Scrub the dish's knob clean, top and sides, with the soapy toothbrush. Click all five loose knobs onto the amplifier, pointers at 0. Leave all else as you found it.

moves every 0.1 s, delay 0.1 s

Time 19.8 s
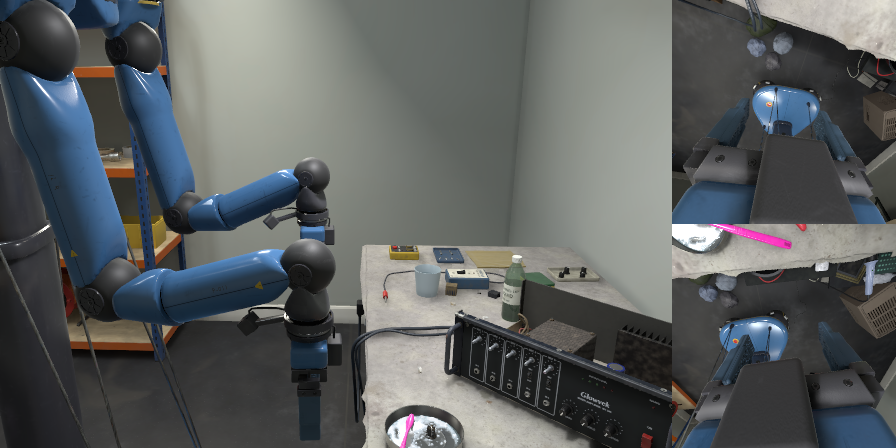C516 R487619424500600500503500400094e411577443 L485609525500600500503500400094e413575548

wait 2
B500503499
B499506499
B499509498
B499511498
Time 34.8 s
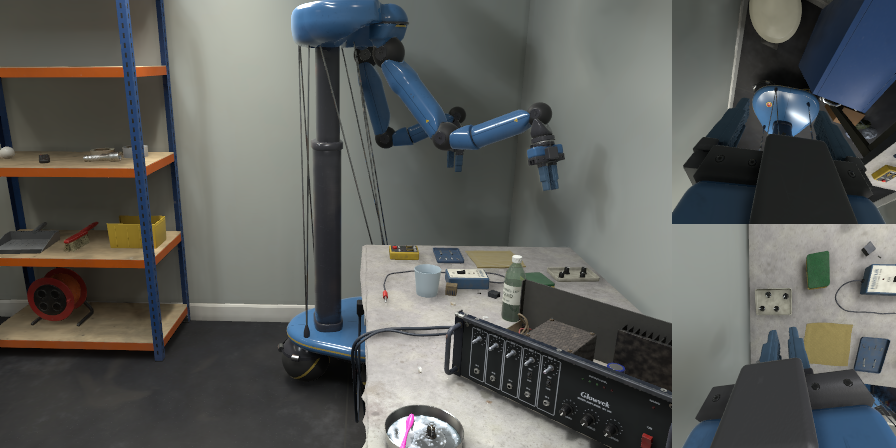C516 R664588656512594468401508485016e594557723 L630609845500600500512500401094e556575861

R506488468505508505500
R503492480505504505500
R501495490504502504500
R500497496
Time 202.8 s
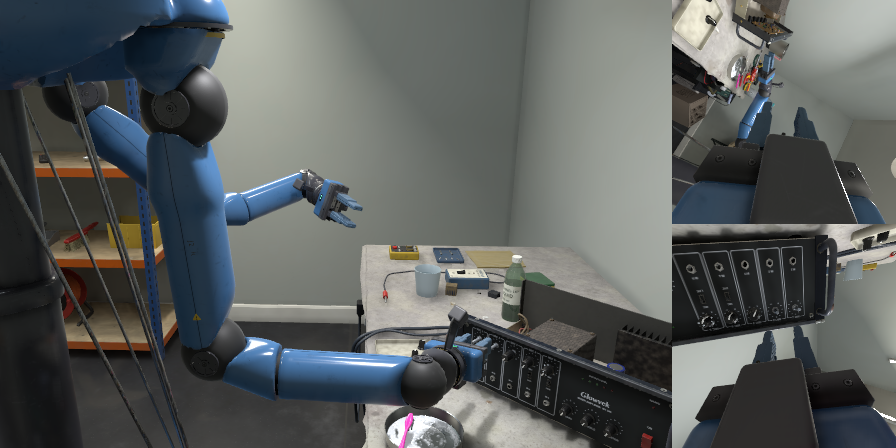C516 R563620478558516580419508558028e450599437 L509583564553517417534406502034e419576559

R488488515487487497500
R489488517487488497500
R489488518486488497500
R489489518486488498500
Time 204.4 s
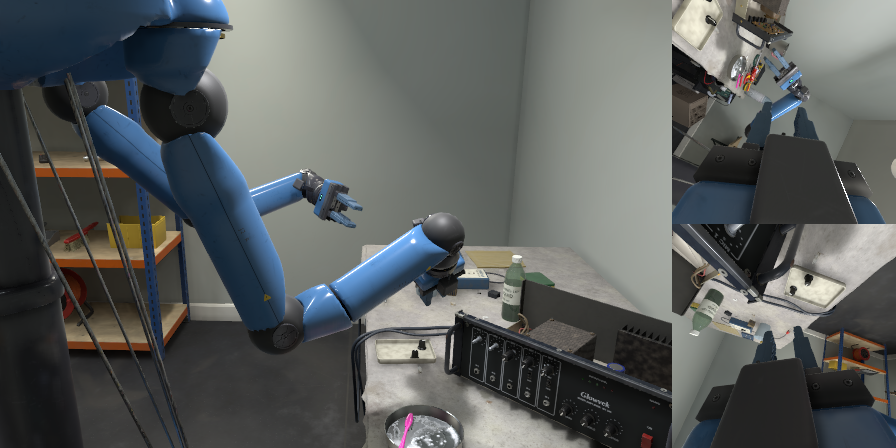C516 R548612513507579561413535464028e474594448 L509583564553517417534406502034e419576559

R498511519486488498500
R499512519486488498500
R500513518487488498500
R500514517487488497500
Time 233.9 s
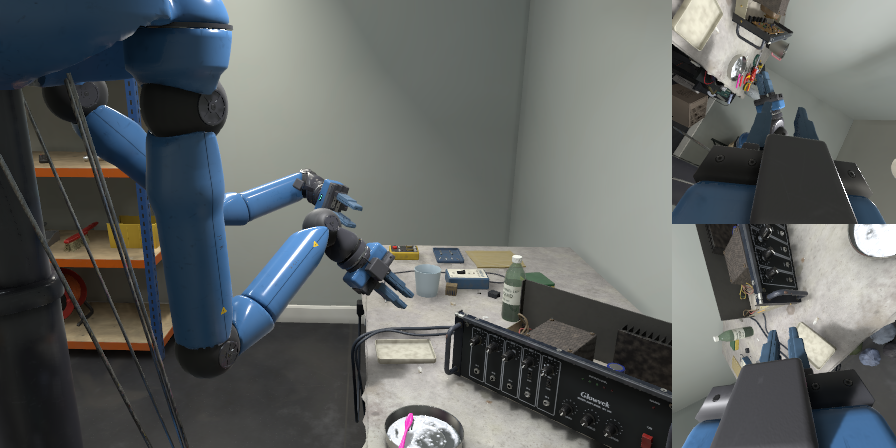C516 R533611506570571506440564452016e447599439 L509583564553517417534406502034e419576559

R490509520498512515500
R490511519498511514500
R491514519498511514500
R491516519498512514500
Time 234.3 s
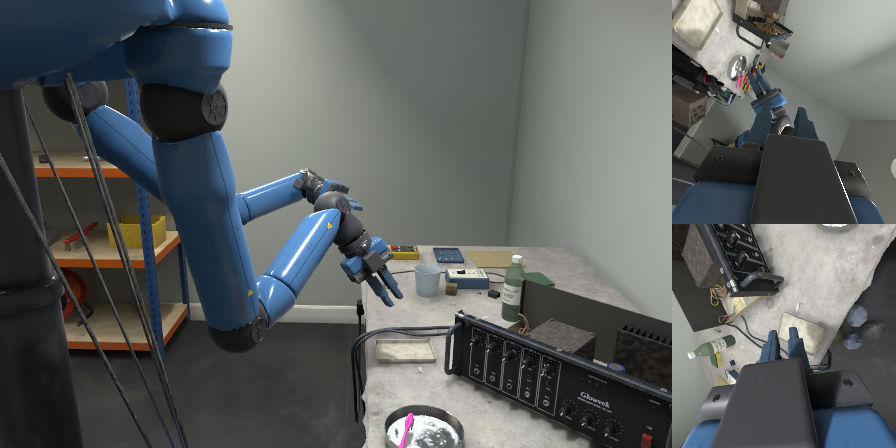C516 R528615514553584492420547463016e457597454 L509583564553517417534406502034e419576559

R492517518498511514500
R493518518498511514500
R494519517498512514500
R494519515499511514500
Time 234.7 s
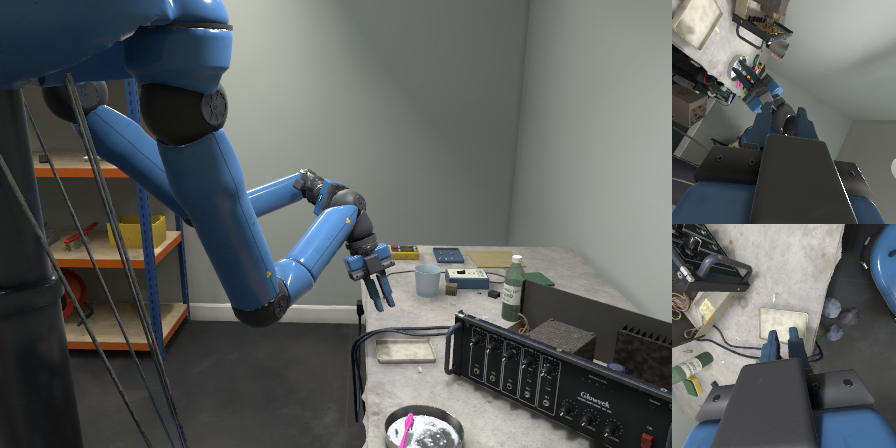C516 R524623523532593481407527477016e464592467 L509583564553517417534406502034e419576559

R494520514499511514500
R495523514499511514500
R495526513499510512500
R496525510499507509500
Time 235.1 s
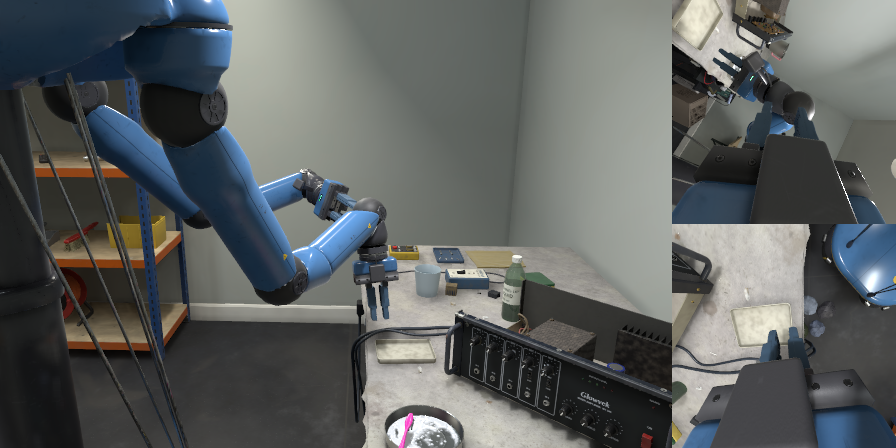C516 R522632528510596475401509492016e472586477 L509583564553517417534406502034e419576559

R498521505
R500514502501501501500
hold
hold
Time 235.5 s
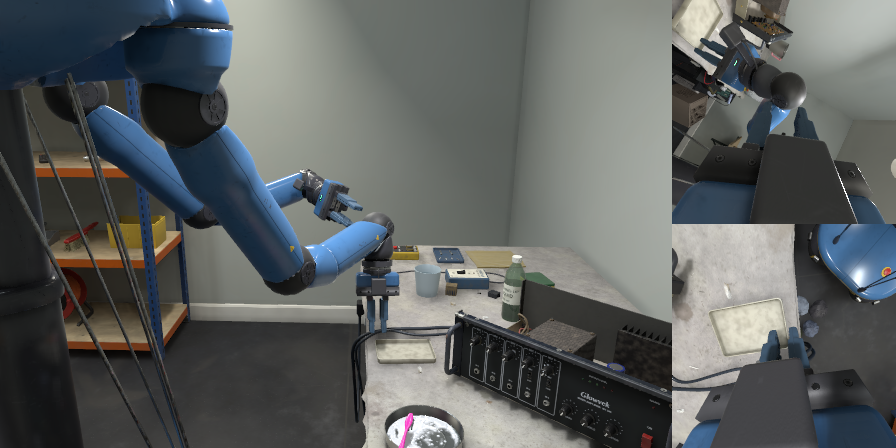C516 R521642531500597474400500499016e476583480 L509583564553517417534406502034e419576559

R499500499500500500500
hold
R501494499501500499510
R502483497502500498500
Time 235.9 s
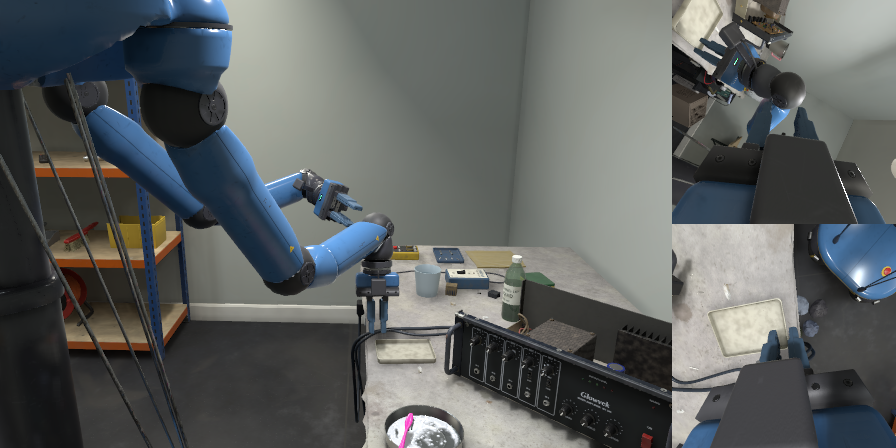C516 R521642531500597474400500499016e476583480 L509583564553517417534406502034e419576559

R504477493505500496500
R508477487510500492500
R510481482513500489500
R511484480514500489500
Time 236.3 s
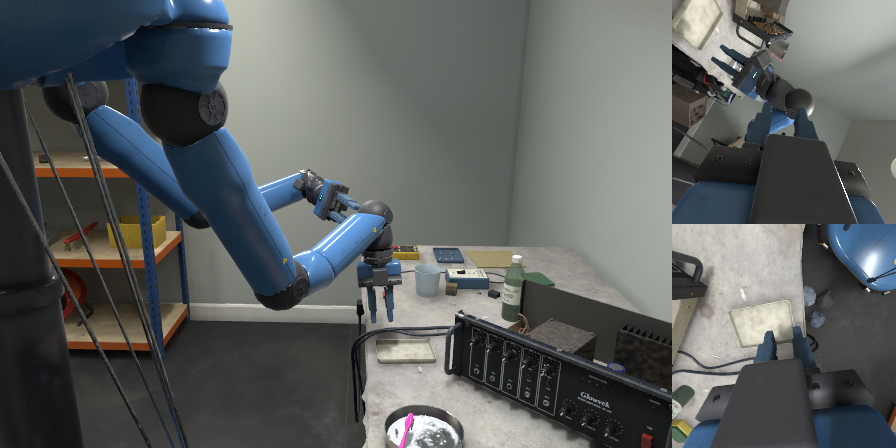C516 R523633528507598483400507499026e473587474 L509583564553517417534406502034e419576559

R512486480514500489500
R513488479514500488500
R513489477513501488500
R514489475513501489500
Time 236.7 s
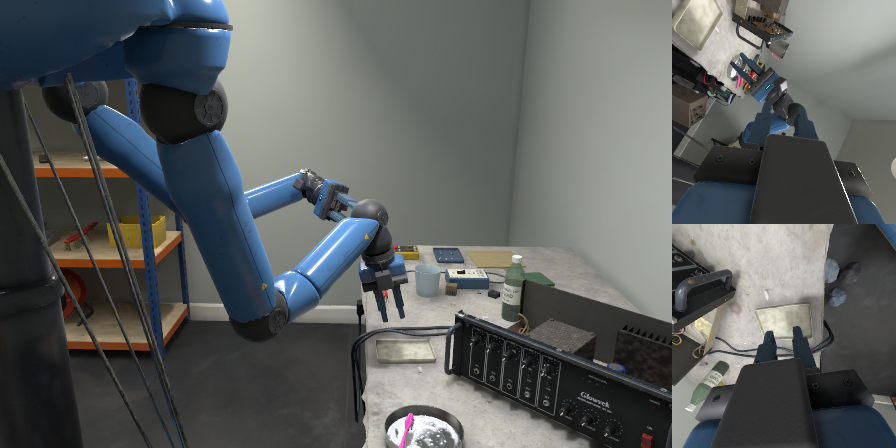C516 R529626518526596507404526503026e465595459 L509583564553517417534406502034e419576559

R515491474514500489500
R516492472514500488500
R516493471514500488500
R516495471514500488500
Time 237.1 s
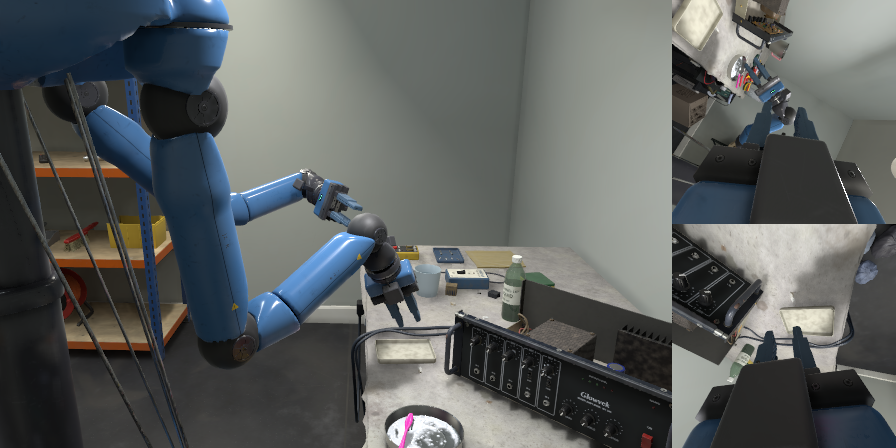C516 R536623508540588525408539510026e455598445 L509583564553517417534406502034e419576559

R517497472513500488500
R517498472513501489500
R517500472514501489500
R517501472514500488500
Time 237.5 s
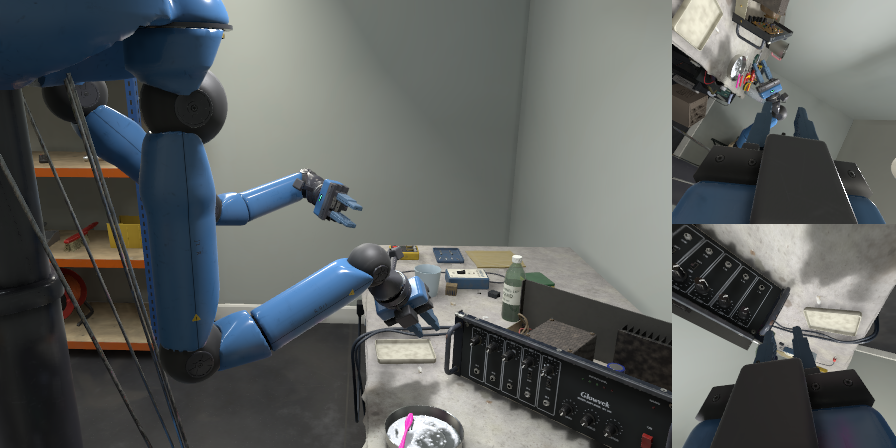C516 R543621495554573542416551520026e443599436 L509583564553517417534406502034e419576559

R517503472514500488500
R518503474514501488500
R517504476514501489500
R516504479513500489500
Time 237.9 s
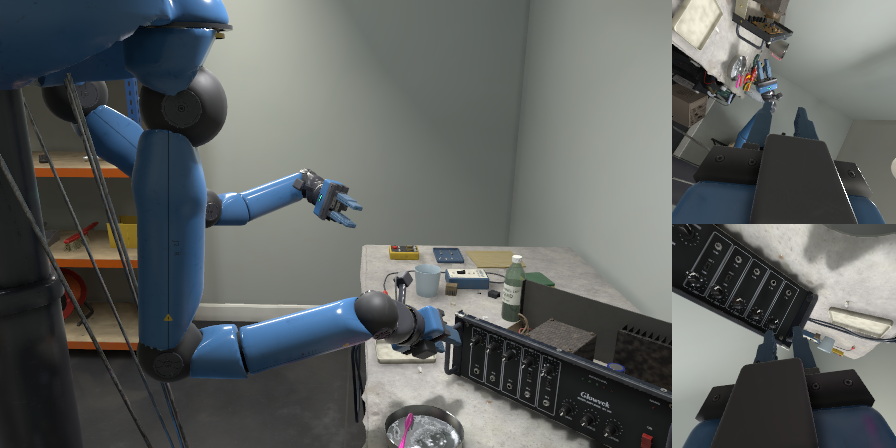C516 R552622482566549557427559534026e435598436 L509583564553517417534406502034e419576559

R516504481512500489500
R515504483512500489500
R514504485513500489500
R515503487513500489500
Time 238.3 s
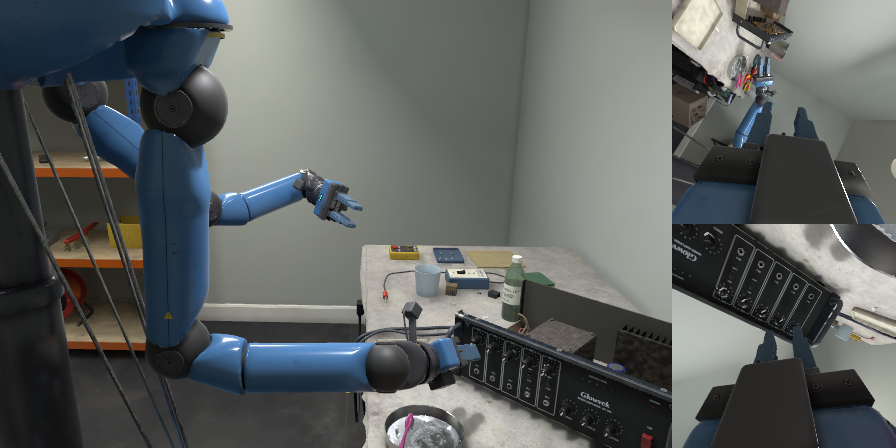C516 R559625473572526564437562546026e437598438 L509583564553517417534406502034e419576559

R518503490513500490500
R521503495512501491500
R521502501508501493500
R517501507504500496500
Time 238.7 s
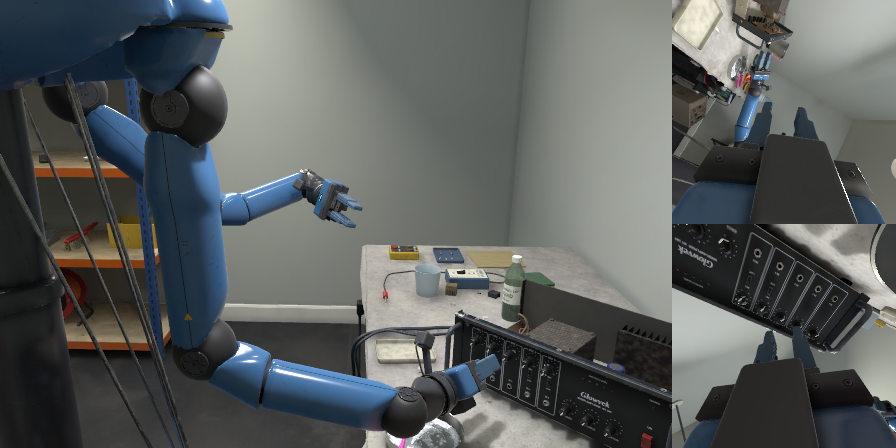C516 R568626470575503566446561558026e447599438 L509583564553517417534406502034e419576559

R511500508
hold
R500499501
hold
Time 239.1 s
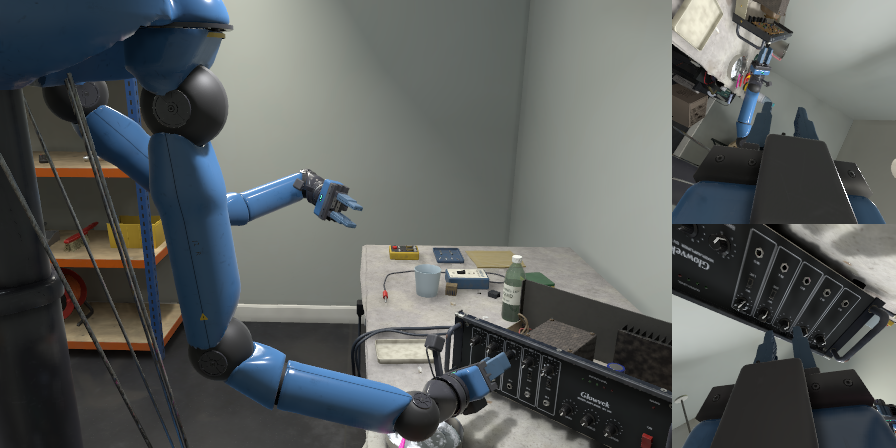C516 R572626472575500566447561559026e453599437 L509583564553517417534406502034e419576559

hold
R505500504
R510500509
R511499510
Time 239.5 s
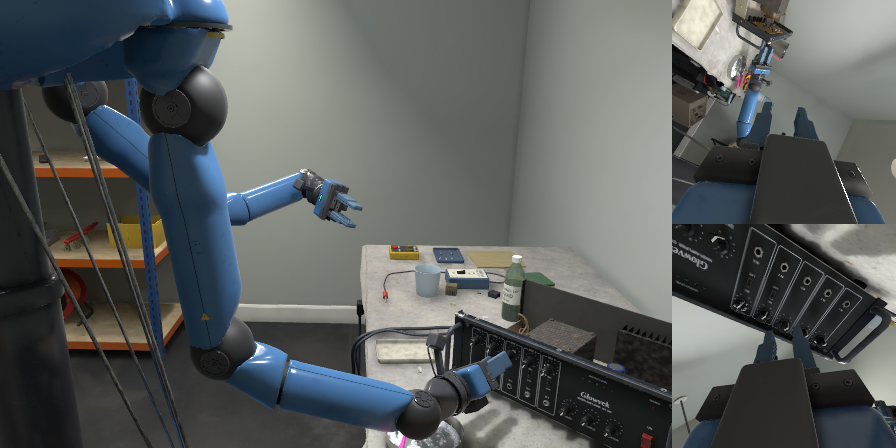C516 R573626474575500567447561559026e454599437 L509583564553517417534406502034e419576559

R510499509
R507500507
R504500504
R502500502
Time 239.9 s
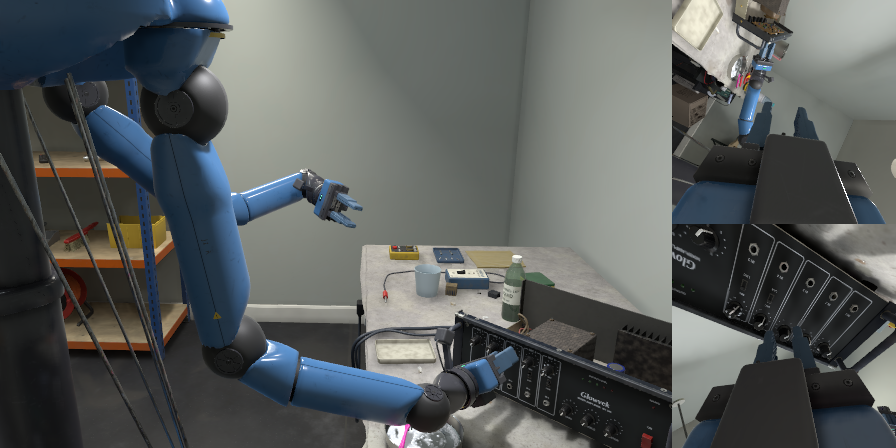C516 R577626477575500567447561559026e458598438 L509583564553517417534406502034e419576559

hold
hold
R499499500500500500474
hold
hold
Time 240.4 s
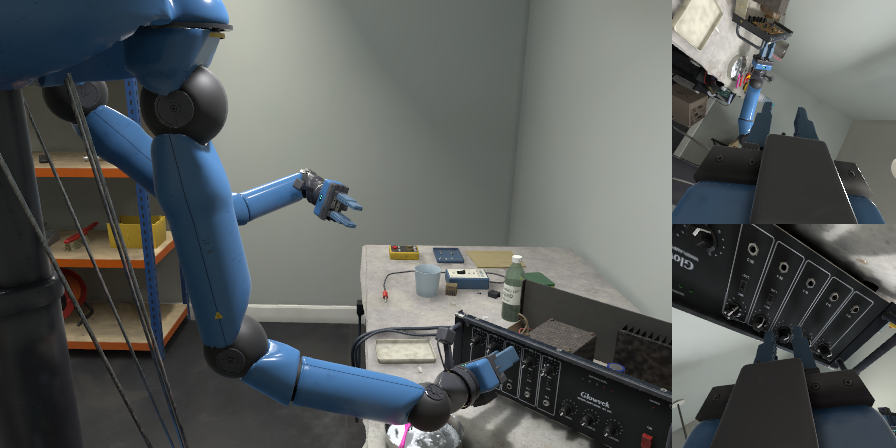C516 R577626478575500567447561559026e458598438 L509583564553517417534406502034e419576559

hold
hold
hold
hold
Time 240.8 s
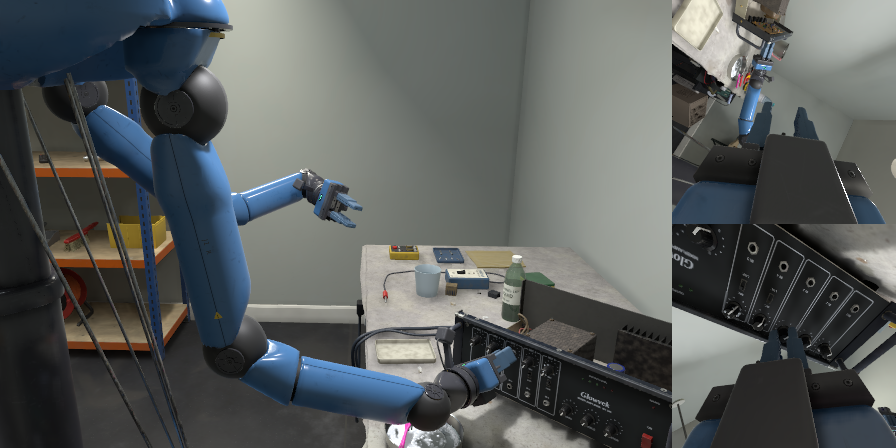C516 R577626478575500567447561559013e458598438 L509583564553517417534406502034e419576559

hold
R498500498
R497500497
R500500500
R505500504
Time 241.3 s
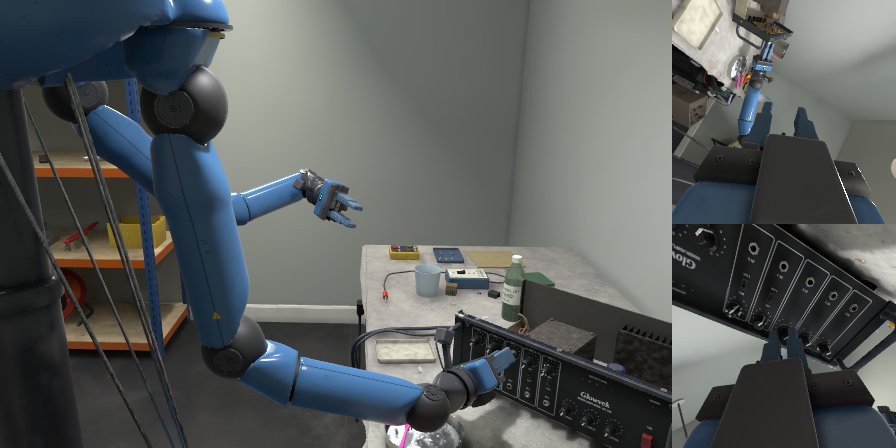C516 R576626477575500567447561559013e458598438 L509583564553517417534406502034e419576559

R507500506
R508500506
R510500508
R514500511
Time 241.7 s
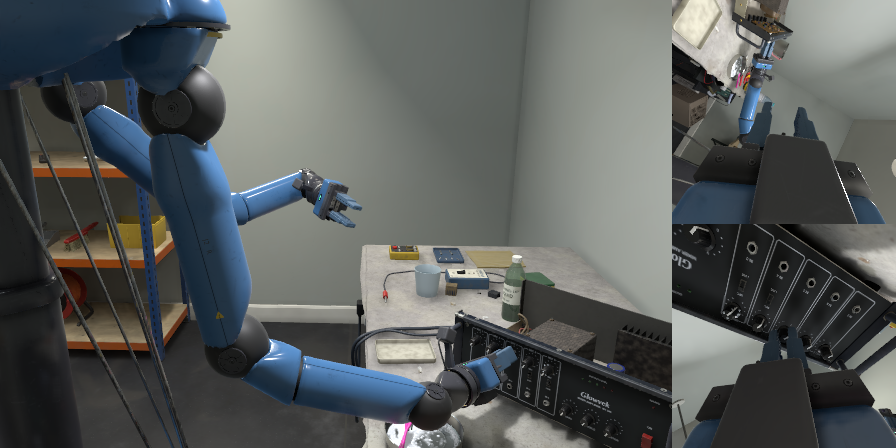C516 R578626478575500566447561560013e460598438 L509583563552517417534406502034e419576559

R514500511
hold
hold
R508500505
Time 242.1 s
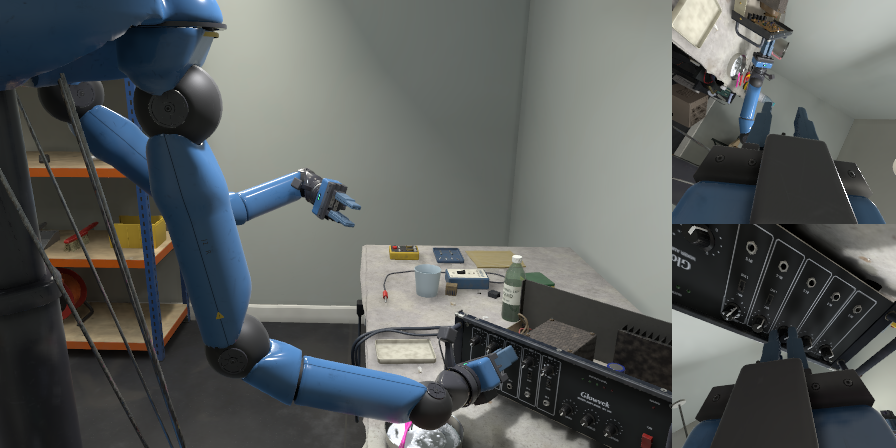C516 R578626478575500566447560560013e460598438 L508582563552517417534406502034e419576559

R504500502
R501500501
R499500500
R499500500499499500500
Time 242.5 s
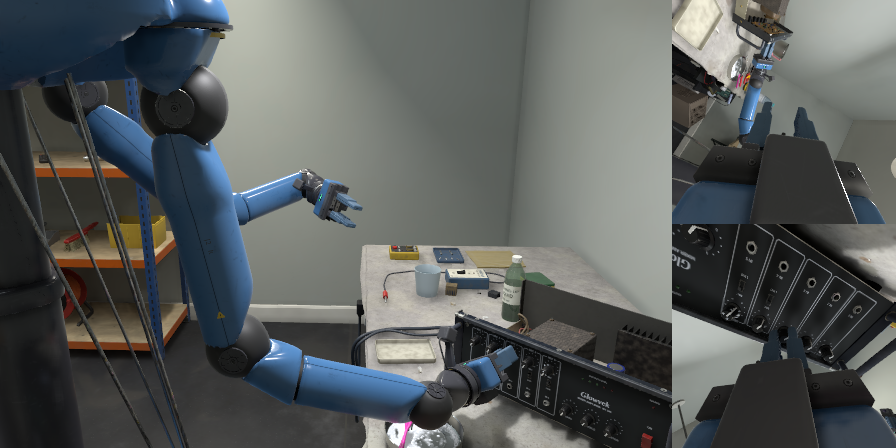C516 R578626478575500566447560560013e459598438 L509583564553517417534406502034e419576559

hold
hold
hold
R498500499
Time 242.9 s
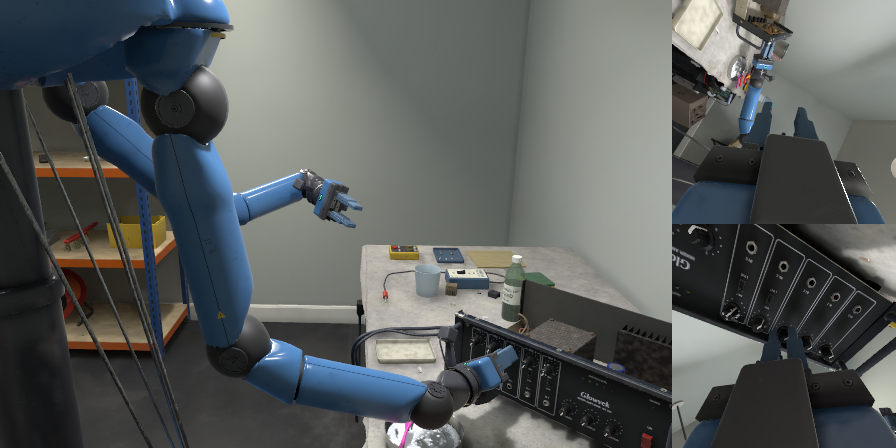C516 R578626478574500567447560559013e459598438 L509583564553517417534406502034e419576559

hold
hold
R497500498500500500510
R497500498500500500508
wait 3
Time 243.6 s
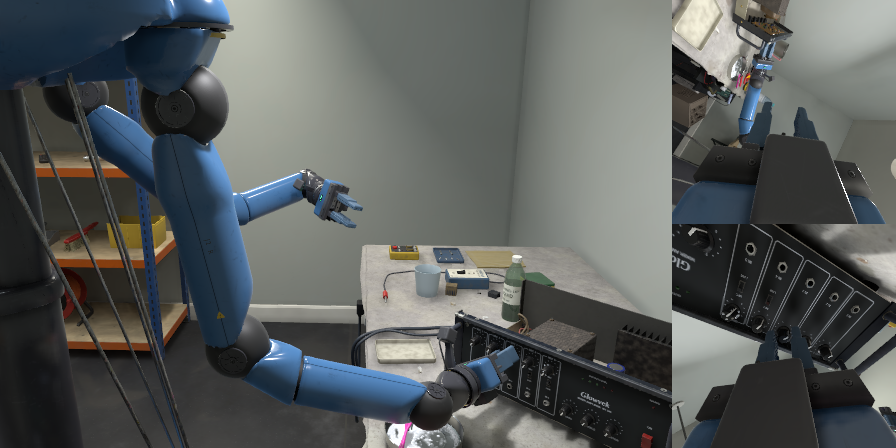C516 R578626478574500567446560559022e459598438 L509583564553517417534406502034e419576559

hold
R495500496
R486500489499500500500
R476499489496500503500
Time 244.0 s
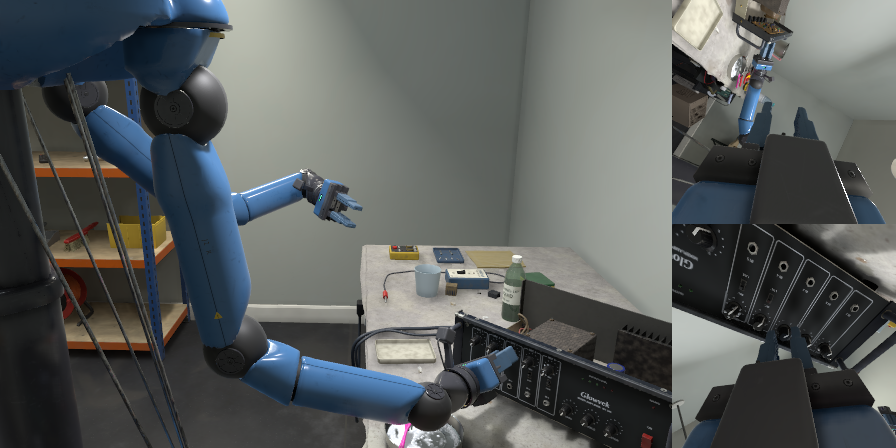C516 R577626477574500567447561559021e458598438 L509583564553517417534406502034e419576559

R469497496491500507500
R468497503488500509495
R472497507487500510500
R476498511487500511500
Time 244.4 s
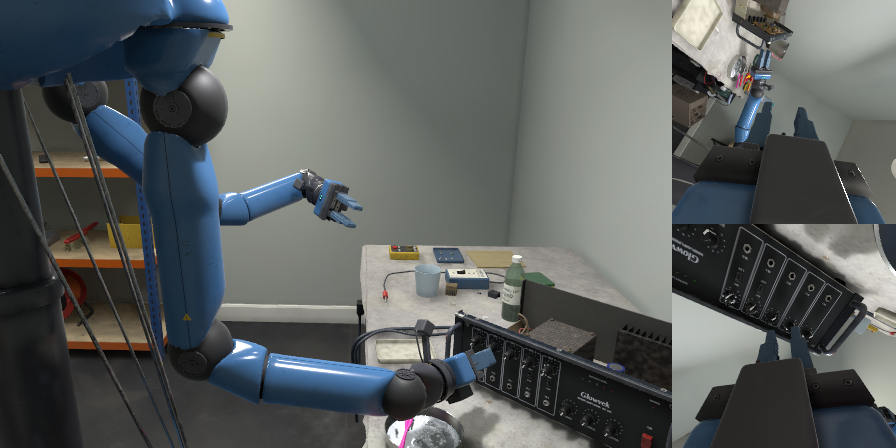C516 R564626475574515566441562552021e443599438 L509583564553517417534406502034e419576559

R477498513488500511500
R476498514488499510500
R474498516487499510500
R474497519486500511500
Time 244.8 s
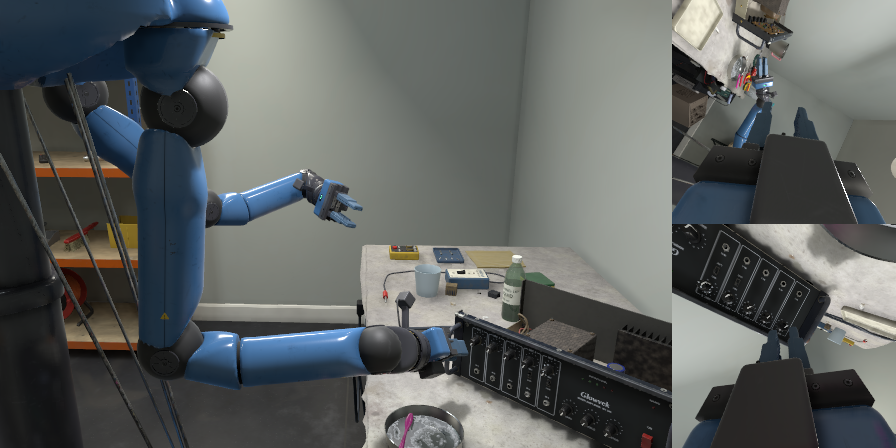C516 R553624480569539561431561539016e433598436 L509583564553517417534406502034e419576559

R474498521486500512500
R475499522486500512500
R476500524486500512500
R478500526486500512500
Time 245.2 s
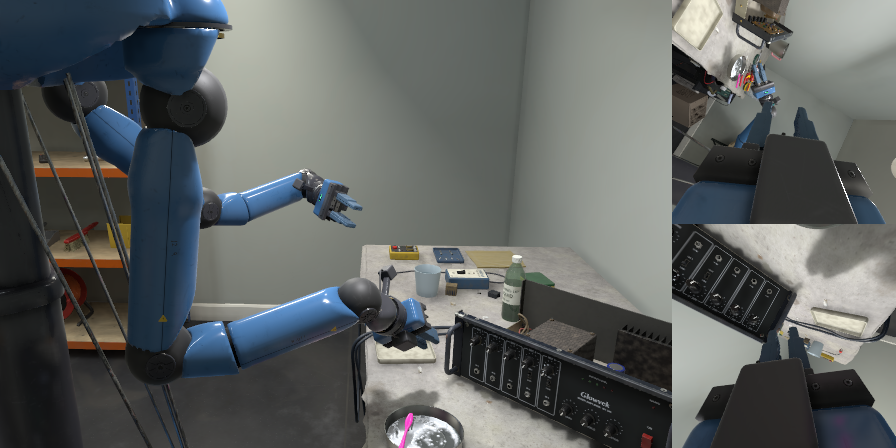C516 R542623489560562550421556526016e432598432 L509583564553517417534406502034e419576559

R479500526486500512500
R481502527486500512500
R483503528486499512500
R485505528486499512500
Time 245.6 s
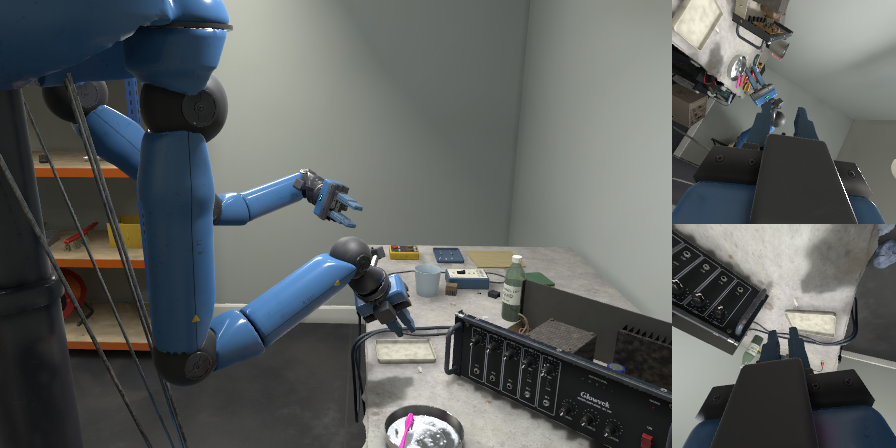C516 R532624501548581534412546515016e442599435 L509583564553517417534406502034e419576559

R487506528485500512500
R489507527485500512500
R491507526486500512500
R492508525486500512500
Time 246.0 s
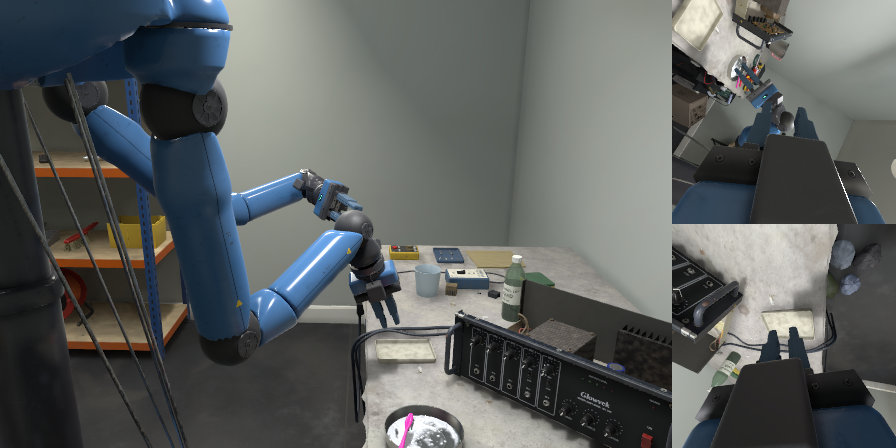C516 R526627513533594514405532506016e456598449 L509583564553517417534406502034e419576559

R493509523486499512500
R495510521487499512500
R496511520487500512500
R496514518487500511500
